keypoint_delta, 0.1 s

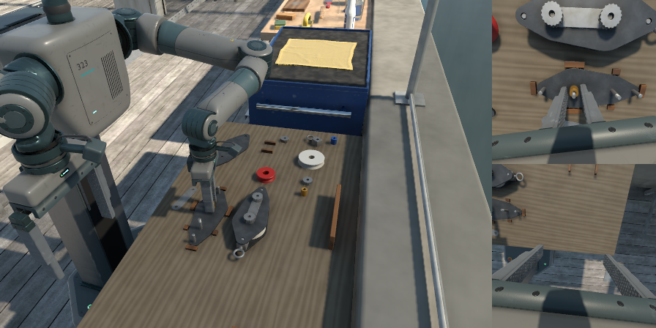R -301 477 433, 0 100 0, -32 0 -95, 128. L -130 716 770, 0 100 0, -10 0 -99, 28. Base. Camera 739, -3 60 80, 100 4 0

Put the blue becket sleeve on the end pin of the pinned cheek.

R500500500500500500500500500 L507469504499500500499500500 B500500500
